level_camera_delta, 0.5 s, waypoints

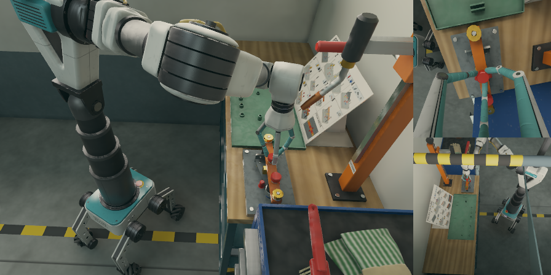R 225 681 563, 5 100 -6, 73 -8 -68, 25, tips 0 -17 198, 20 3 199, -11 15 199. Base. Camera 1583, 1 72 69, 100 -2 0

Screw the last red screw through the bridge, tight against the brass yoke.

R502499501500501500499t500499500i499501500m497500500 B500500500
